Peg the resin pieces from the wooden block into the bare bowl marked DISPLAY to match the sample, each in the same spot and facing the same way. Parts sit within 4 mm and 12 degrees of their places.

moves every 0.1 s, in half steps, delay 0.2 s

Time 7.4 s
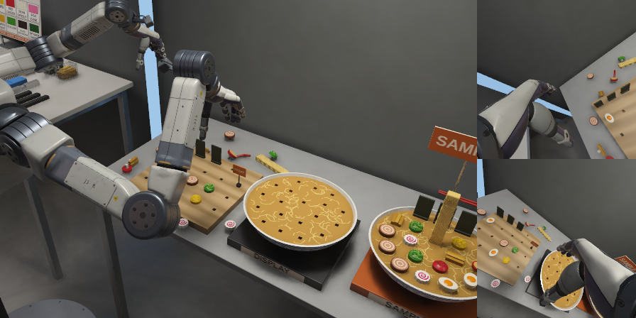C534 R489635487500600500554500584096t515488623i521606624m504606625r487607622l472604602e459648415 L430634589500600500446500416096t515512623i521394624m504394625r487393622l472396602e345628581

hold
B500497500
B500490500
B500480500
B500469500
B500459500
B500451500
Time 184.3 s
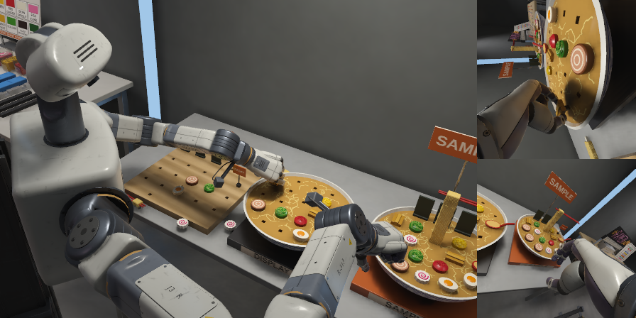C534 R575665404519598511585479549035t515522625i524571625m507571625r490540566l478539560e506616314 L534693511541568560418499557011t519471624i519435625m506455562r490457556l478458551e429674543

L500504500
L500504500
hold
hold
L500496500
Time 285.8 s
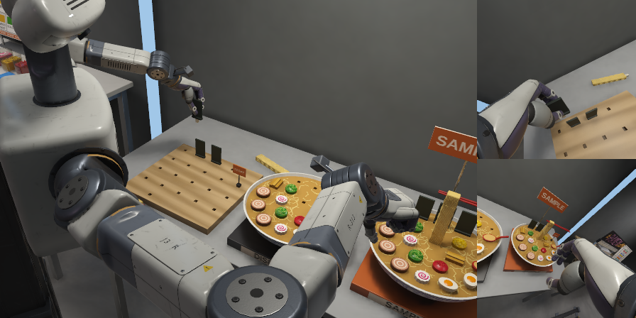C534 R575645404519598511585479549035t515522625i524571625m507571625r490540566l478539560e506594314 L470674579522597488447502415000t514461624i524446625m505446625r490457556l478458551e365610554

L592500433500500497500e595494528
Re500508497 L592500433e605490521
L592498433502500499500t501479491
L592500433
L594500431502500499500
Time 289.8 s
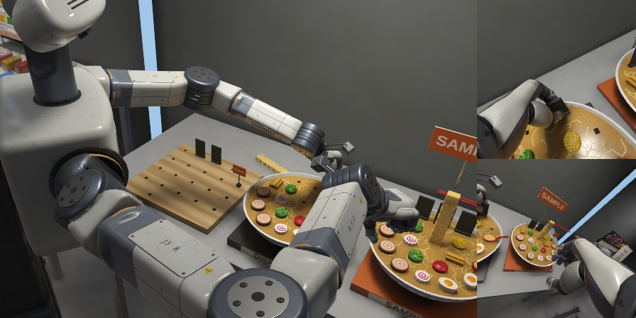C534 R575645404519598511585479549035t515522625i524571625m507571625r490540566l478539560e506595314 L576689502522597488447502415000t514461624i523447625m505446625r490457556l478458551e476623515

L500508500
L500510500
L500510500
L500510500
hold
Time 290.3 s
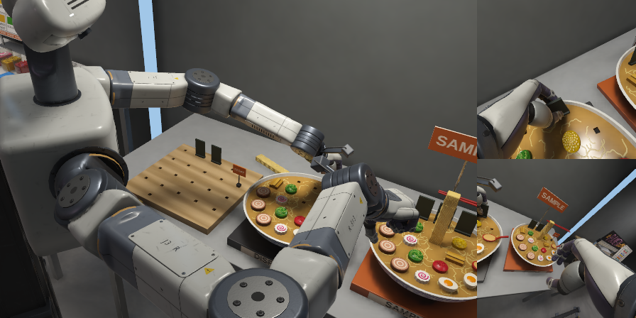C534 R575645404519598511585479549035t515522625i524571625m507571625r490540566l478539560e506595314 L576691502522597488447502415000t514461624i523447625m505446625r490457556l478458551e476625514

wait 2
Lt500489496i499506497m500506497
Lt500499500i500501500m500501500
Lt500502500i500498500m500498500
Lt500504500i500496500m500496500
Lt500506500i500493500m500493500r500501502l500501501
Lt501506500i500493500m501494500r500503503l501503503
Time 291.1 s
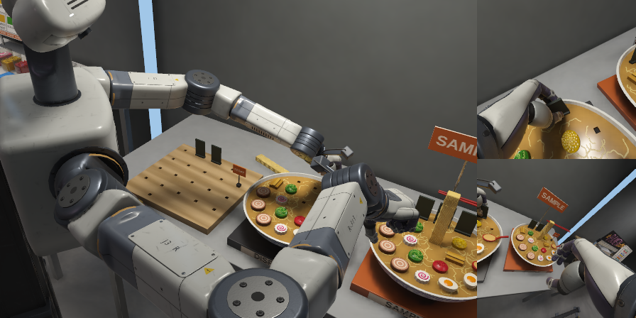C534 R575645404519598511585479549035t515522625i524571625m507571625r490540566l478539560e506595314 L576693502522597488447502415002t514463624i523446625m505445625r490457556l478458551e476625514

Lt501503500i501495500r500502506l501502505
Li501498500r500501504
Lr500500503l500500502
Lt501500500m501500500r500500502l500500503
L500490500r500500502
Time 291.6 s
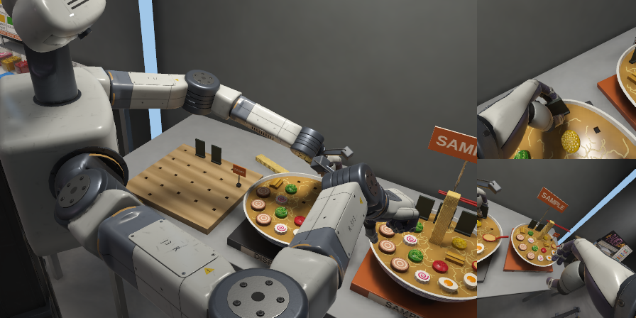C534 R575645404519598511585479549035t515522625i524571625m507571625r490540566l478539560e506595314 L576693502522597488447502415015t514469624i524438625m506438625r490459561l479461555e476625514

L500474500r500500502l500500503
L500460500r500500502e502472509
L500452500r500500502
L500448500r500500502
L500446500l501500501
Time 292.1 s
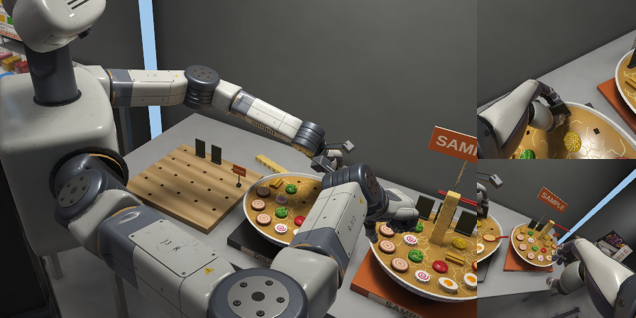C534 R575645404518598511585479549035t515522625i524571625m507571625r490540566l478539560e506595314 L576688502522597488448502415015t515468624i524438625m506438625r490460564l478461559e476622515

L484452513
L458462531
L434478551e451476579
Re500498500 L417486563e433476588
L409492569e424482587
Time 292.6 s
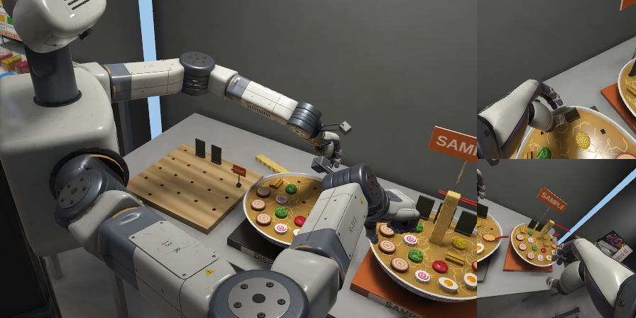C534 R575645404518598511585479549035t515522625i524571625m507571625r490540566l478539560e506595314 L570675505522597489448502415015t515468624i524438625m506438625r490460566l479461560e473616522

L406494569e419486581
L406500569e416492574
Re500498500 L408496567e408490567
L411496568e409492559
L409498569498502501500e404490553
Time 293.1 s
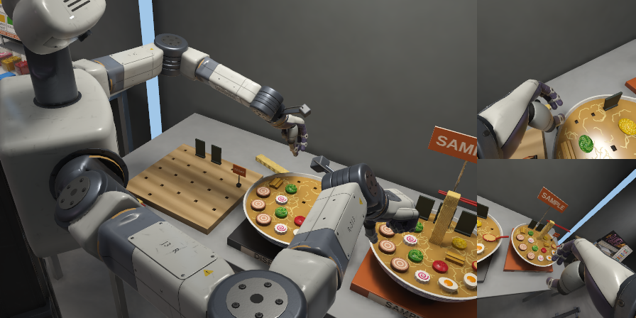C534 R575645404519598511585479549035t515522625i524571625m507571625r490540566l478539560e506595314 L549674521523597489448502415015t515468624i524438625m506438625r490459566l479461560e453611544

L408500567
L409498566
L409500566
L409500569
L411504568e393496517
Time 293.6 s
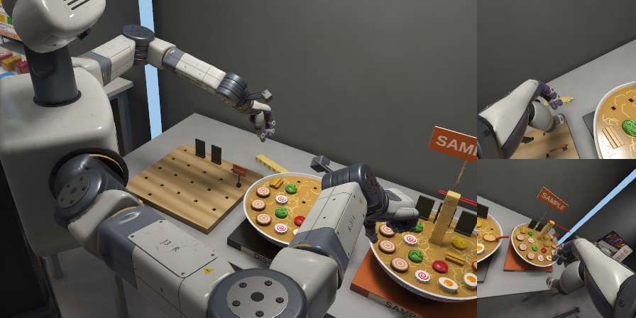C534 R575645404518598511585479549035t515522625i524571625m507571625r490540566l478539560e506595314 L523673541522597488447502415015t515468624i524438625m506438625r490459566l479461560e427610558

L409512566e394496509
L411520565
L412530566498500501500
L415540564
L417548563
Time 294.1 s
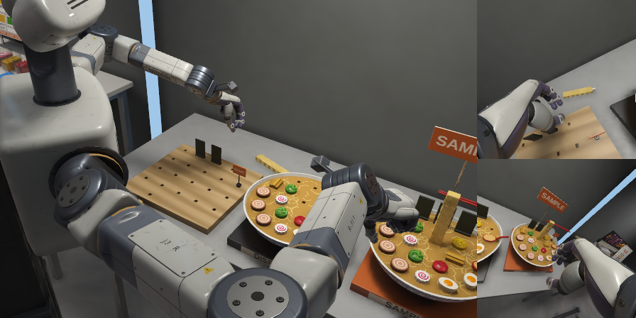C534 R575645404519598511585479549035t515522625i524571625m507571625r490540566l478539560e506595314 L499676558522597488447501415015t515468624i524438625m506438625r490459566l479461560e398610562

L418552561
L420556560
L422556556
L422558556500502500500
L440554544
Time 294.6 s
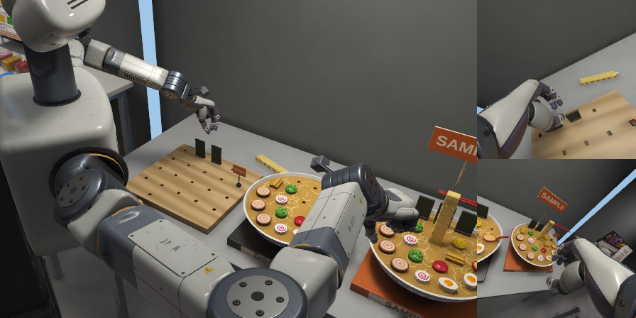C534 R575645404519598511585479549035t515522625i524571625m507571625r490540566l478539560e506595314 L478689574522597487447501415015t515468624i524438625m506438625r490459566l479461560e378612558

L466552525
L489540509
hold
hold
L500500500
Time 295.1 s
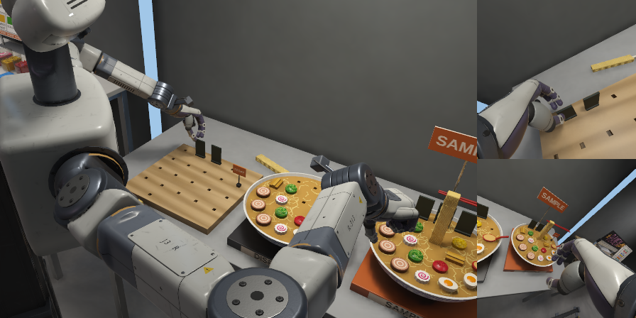C534 R575645404519598511585479549035t515522625i524571625m507571625r490540566l478539560e506595314 L467701582522597487446501416015t515468624i524438625m506438625r490459566l479461560e373612557

L500500500
L500502500
L504516499t500495499i499502500m500502499r500500499l500500499
L507532499t499500500i500499500m499500500r500501500l500500499
L509538498t500494498i500502499m500503499r500500499
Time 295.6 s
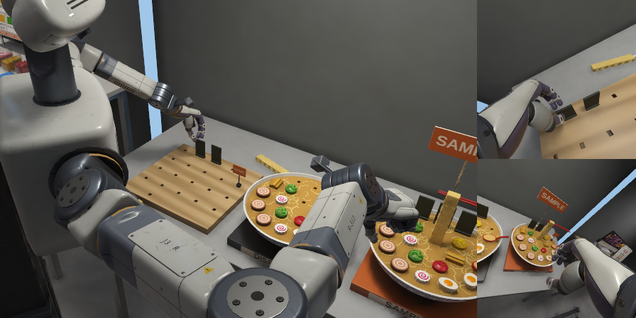C534 R575645404519598511585479549035t515522625i524571625m507571625r490540566l478539560e506595314 L467702582522597487446501416015t515468624i524438625m506438625r490459566l479461560e373613557

L506536498t501490497i499505498m500505498r500500497l500500498
L505532496t502487496i499507498m500506498l501500497
L503530497t501490497m500505498r500500497
L503526497t500497499i500502500m500502500r500500497l501499497e523504507
L503526497t500498500i500501500e522504505
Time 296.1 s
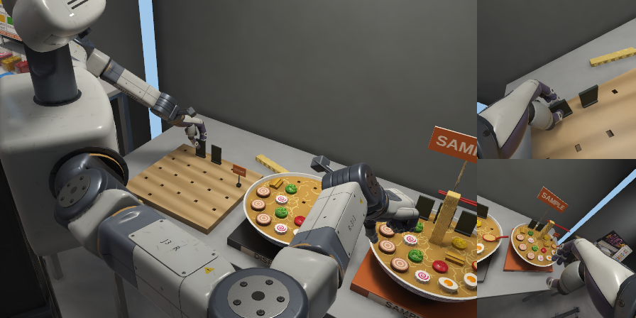C534 R575645404519598511585479549035t515522625i524571625m507571625r490540566l478539560e506595314 L469711581522597487446501416001t516459622i523442624m506443623r490460563l479461557e378615558

L503518500t500499500m500501500r500500497l500500498
Lt500500501r500500497l500500498
Lt499501500i500500501m500500501r500499498
Lt499502501i500499501m500499501l500499499
Lr499499501l500499501
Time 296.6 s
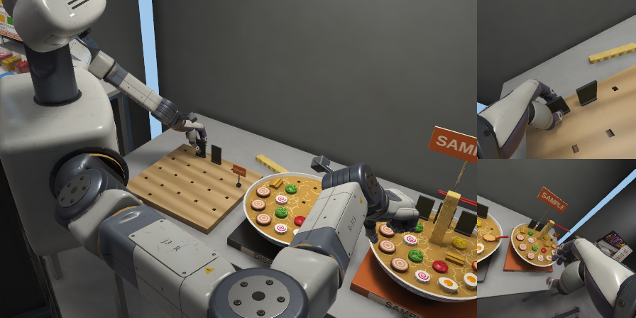C534 R575645404518598511585479549035t515522625i524571625m507571625r490540566l478539560e506595314 L470715581522597487446501416003t516461623i523442624m506443624r490460559l479460554e382616559

Lt500497499i500502499m500502499r499499502l500500502
Lt501488496i499506498m499506497l500500501
Lt502481493i499510497m499510496r500499499l500500499
Lr500499497l500499498
hold
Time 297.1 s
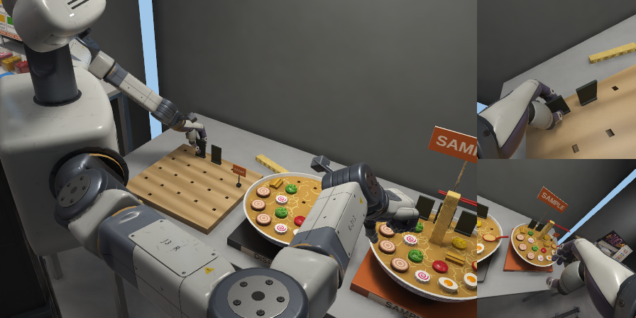C534 R575645404518598511585479549035t515522625i524571625m507571625r490540566l478539560e506595314 L469715581522597487446501416001t515460623i523443624m506444624r490458560l478460554e382616559

Lt502483493i498509496m499509496r500499498l500499498
Lr500499498
hold
L500500500
hold
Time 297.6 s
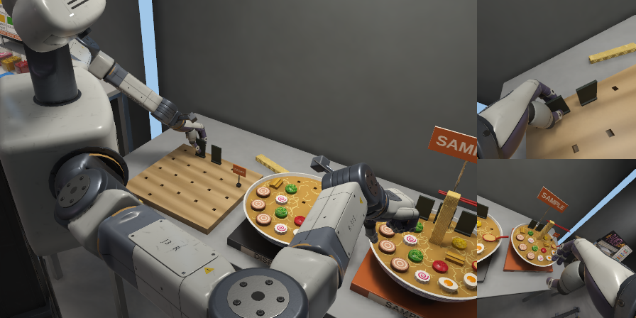C534 R575645404519598511585479549035t515522625i524571625m507571625r490540566l478539560e506595314 L469715581522597487446501416000t515459623i523444624m505445624r490457557l478458551e382616559

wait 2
L500490500
L500474500
L500454500
L503436497
L505418496
